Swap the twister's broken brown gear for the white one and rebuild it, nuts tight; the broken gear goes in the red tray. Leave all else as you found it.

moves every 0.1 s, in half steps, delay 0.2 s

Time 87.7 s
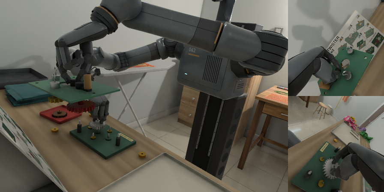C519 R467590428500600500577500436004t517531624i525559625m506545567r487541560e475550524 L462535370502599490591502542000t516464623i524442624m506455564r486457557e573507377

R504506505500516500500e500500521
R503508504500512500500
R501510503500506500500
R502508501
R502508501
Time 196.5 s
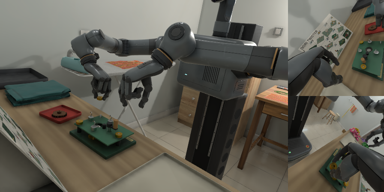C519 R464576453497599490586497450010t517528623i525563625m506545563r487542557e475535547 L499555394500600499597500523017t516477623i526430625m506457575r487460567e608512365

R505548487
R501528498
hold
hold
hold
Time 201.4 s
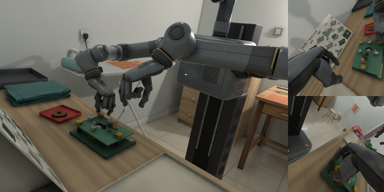C519 R465590452496599490586498450016t517523624i525568625m506543574r487540566e476541547 L499555395500600499597500523017t516477623i526430625m506457575r487460567e608512365

R510500426t499500500
R546502468i499492499 L498502495
R551500532i500498500e509488548
R529498579
R488500573i500501500
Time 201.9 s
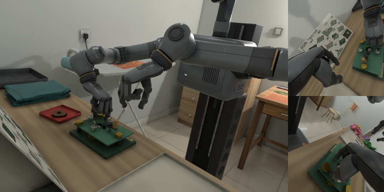C519 R469590442496599490586498450016t512522624i525568625m506543574r487540566e474543540 L499556393500600500597500523017t516477623i526430625m506457575r487460567e608512365

R455500533t507507500 L500498504
R449500468t502502500
R472500424 L498504495
R511498429t499500500
R547502466i499492499 L500502496
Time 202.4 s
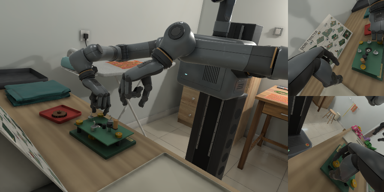C519 R463590447498599490587497450019t518524624i526576626m506543574r487540566e475542543 L499555395500600499597500522017t516477623i526430625m506457575r487460567e608512365

R549500531i500498500 L501498503
R529498579
R489500571t506501500
R454502532t508506500e500488509 L500498504
R449500468t502502500e485500456 L499502497
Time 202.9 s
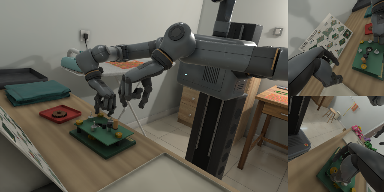C519 R470590449496599490586498450018t514521624i525568625m506543574r487540566e476542545 L499555394500600500597500523017t516477623i526430625m506457575r487460567e608512365

R472502424
R509498428
R547502466i499492499 L498502495
R551500532i500498499
R529498579
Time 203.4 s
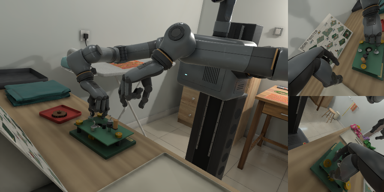C519 R466590440497600491586498450015t517524624i526569625m506543574r487540566e474543536 L499556393500600500597500523017t516477623i526430625m506457575r487460567e608512365

R488500573i500501500 L502496505
R454504535t508506499 L500498504
R449502468t502502499
R473502422
R511498429t499499500 L500502496
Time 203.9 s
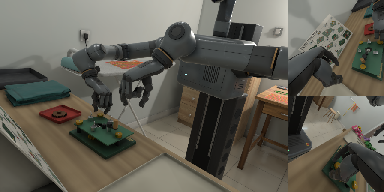C519 R464590450498600491587497450016t518525623i526571625m506543574r487540566e475542543 L499555395500600499597500523017t516477623i526430625m506457575r487460567e608512365

R546502468i499493499 L500502496
R550500529e508490545
R529498577i500499500
R488500573 L500496504
R452506535t507502501i500501500 L498498504
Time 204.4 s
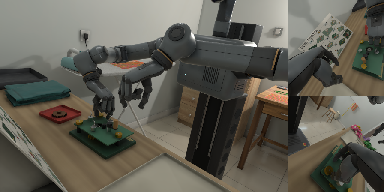C519 R470590444496599490586499450018t510521623i525568625m506543574r487540566e474543540 L499556393500600500597500523017t516477623i526430625m506457575r487460567e608512365

R446502469t502501500 L496502498
R472502424
R511498427t499500500i500497500
R547502466i499492499 L500502496
R550500529i500498499
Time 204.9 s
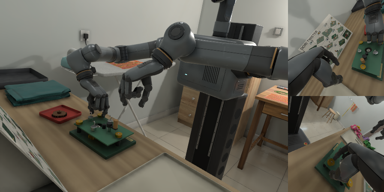C519 R463590442497599490586498450017t518524623i526572625m506543574r487540566e474543539 L499555394500600499597500523017t516477623i526430625m506457575r487460567e608512365

R529498579e515476578
R488502573t505501500i500501500
R453508536t507501501 L498498504
R468502488t502500500 L496502498
R505500457 L498504495
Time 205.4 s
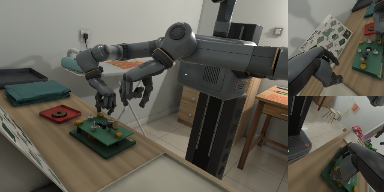C519 R466590452496599490586498450016t517524623i526569625m506543574r487540566e476541547 L499555395500600499597500523017t516477623i526430625m506457575r487460567e608512365

R516498465t499500500
hold
hold
hold
hold
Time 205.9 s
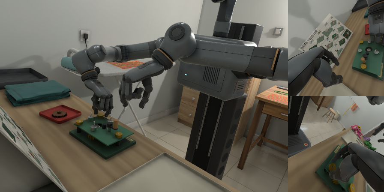C519 R467590446496599490586498450016t517524624i526569625m506543574r487540566e475542542 L499555394500600500597500523017t516477623i526430625m506457575r487460567e608512365

hold
R479500480
R465502463
R500502466 L498500499
R546502486500500500500
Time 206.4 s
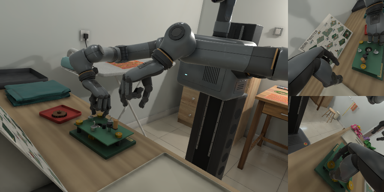C519 R464590443497599490586498449016t517524624i526569625m506543574r487540566e474543540 L499555394500600499597500523017t516477623i526430625m506457575r487460567e608512365

R553500533
R530498572
R492500562t506503500e510478550
R461500522t508508499
R456498472t502503500
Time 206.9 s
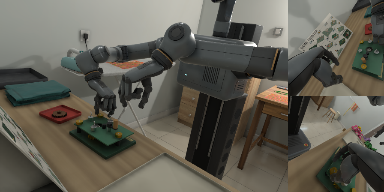C519 R470591448496599490586498450020t514520624i526569625m506543574r487540566e476543544 L499555394500600500597500523017t516477623i526430625m506457575r487460567e608512365

R479502441
R506502451t499499500i500497500
R532500483
R533498527
R520498556
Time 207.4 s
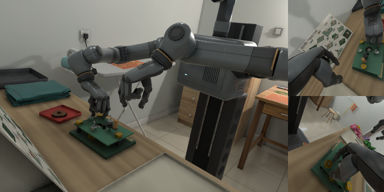C519 R466591441497600491586498450015t517524624i526569625m506543574r487540566e474544537 L499556394500600500597500523017t516477623i526430625m506457575r487460567e608512365

R494502549t503502500
R469502520t503504500
R466500475
R480500444
R505500453
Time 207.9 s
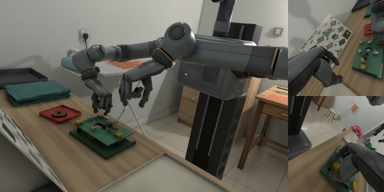C519 R465590449497599490586498449016t517524623i526569625m506543574r487540566e476542545 L499555394500600499597500523017t516477623i526430625m506457575r487460567e608512365

R531500480t500499500
R534498525e506492535
R522498557e510480558
R494502549
R469504520t503503500
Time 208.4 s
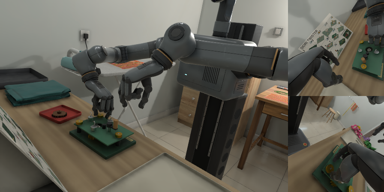C519 R469590446496599490586498450018t514521624i525569625m506543574r487540566e475542544 L499555394500600500597500523017t516477623i526430625m506457575r487460567e608512365

R465500477
R480500444t500501500
R506500451
R531500480500498500500
R522500514499486502500
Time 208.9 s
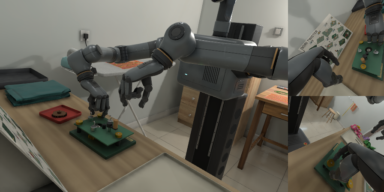C519 R464591441497600490586497450016t517524624i526569625m506543574r487540566e474544537 L499555394500600500597500523017t516477623i526430625m506457575r487460567e608512365

R502502535500472500500
R495502527500464500500
R496500507500466500500
R499500497500480500500
R502500496500492500500
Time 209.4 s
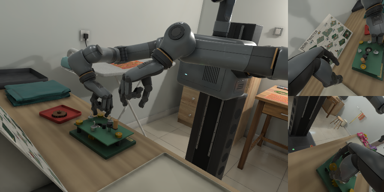C519 R466591446499599490596498472015t517524624i525569625m506543574r487540566e474544535 L499555394500600500597500523017t516477623i526430625m506457575r487460567e608512365

R502500501
hold
hold
hold
Rt500505500i499494500
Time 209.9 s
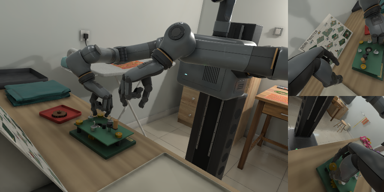C519 R467591446500599489597498475015t517524624i525569625m506543574r487540566e474544534 L499555394500600500597500523017t516477623i526430625m506457575r487460567e608512365

hold
Rt500505500i499494500
Rt500499500i500496500
Rt501507498i499492497
Rt502514496i499486495m500500497r500500497
Rt502521494i498481492
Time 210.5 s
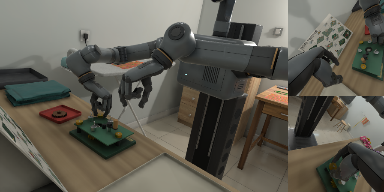C519 R467591445500599490597498475010t516526624i525563626m506543574r487540566e474544534 L499555394500600500597500523017t516477623i526430625m506457575r487460567e608512365

Rt502519494m500500497r500500497
R500498500500508500500t503519494m500500497r500500497
R500498500500524500500m500500497r500500497
R500498500500534500500i499481493m500500497r500500497
R500498500500536500500e505490534
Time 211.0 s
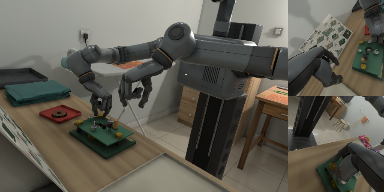C519 R467591446499599490594498467007t515529623i525562625m506543569r487540561e474544537 L499555394500600500597500523017t516477623i526430625m506457575r487460567e608512365

R500500500500536500500m500500497r500501497
R500500500500536500500
R500498500498536499500
R498498499498536499500t507518495m500501498r500501499
R498500499500536500500
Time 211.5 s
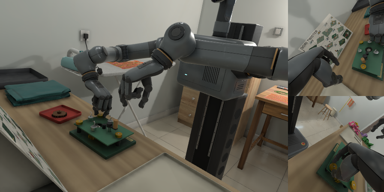C519 R467591446496599491580498440007t513529623i525562625m506544566r487541558e475542544 L499555394500600500597500523017t516477623i526430625m506457575r487460567e608512365

R500500500500536500500
R498500499500538500500t508519494i498481492m500501499r500501499
R498500499500538500500
R500500500500530500500
R500500500500520500500
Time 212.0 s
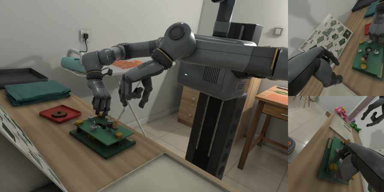C519 R466591446493599493551498414008t513529623i525562625m506545564r486543556e478539553 L499555394500600500597500523017t516477623i526430625m506457575r487460567e608512365

R498500499500516500500t509519494
R500500500500498500500
hold
Rt510519495
hold
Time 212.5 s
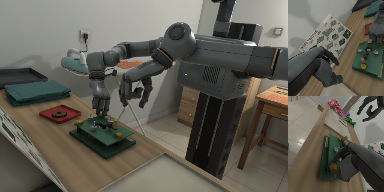C519 R466591446492599494545498411008t513529623i525561625m506545564r486543556e479539555 L499555394500600500597500523017t516477623i526430625m506457575r487460567e608512365

hold
Rt508517495i498484494
R500498500t503507499i499493498
R500496500t500499500i500501500
R500494500t500499500i500501500
R500482500t500498500i500502500
R500466500i500502500
R501440503t501496500i500505500m500499502r500499502
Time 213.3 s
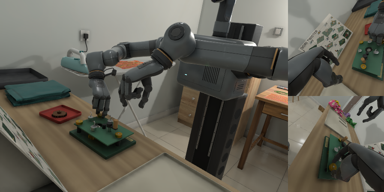C519 R466590446492599494545498411011t513527623i525563625m506545564r486543556e479539555 L499555394500600500597500523017t516477623i526430625m506457575r487460567e608512365

R499420506t502496500i500506500m500499506r500499505
R491416525t503497500m500498507r500499505
R488422544m500499507r500499505
R488430544m500500505r500499505
R491440534m500501504r500499505
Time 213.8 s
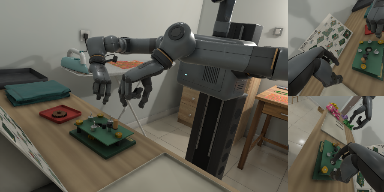C519 R465571449492599493545498411017t516523623i526570625m506543570r487542561e479528559 L499555394500600500597500523017t516477623i526430625m506457575r487460567e608512365

R495464518
Rm500500501
hold
hold
hold
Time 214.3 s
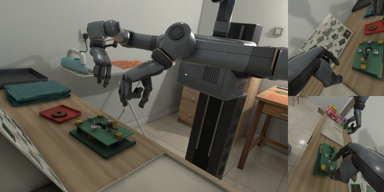C519 R464561455492599493545498411018t516522623i526570625m506544575r487540567e481523562 L499555394500600500597500523017t516477623i526430625m506457575r487460567e608512365

hold
hold
hold
hold
hold
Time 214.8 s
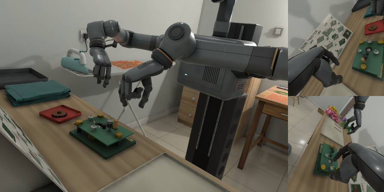C519 R464561455492599494545498411018t516522623i526570625m506544575r487540567e481523562 L499555394500600500597500523017t516477623i526430625m506457575r487460567e608512365

hold
hold
hold
hold
hold
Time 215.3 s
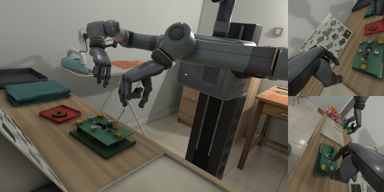C519 R464561455492599494545498411018t516522623i526570625m506544575r487540567e481523562 L499555394500600500597500523017t516477623i526430625m506457575r487460567e608512365

done
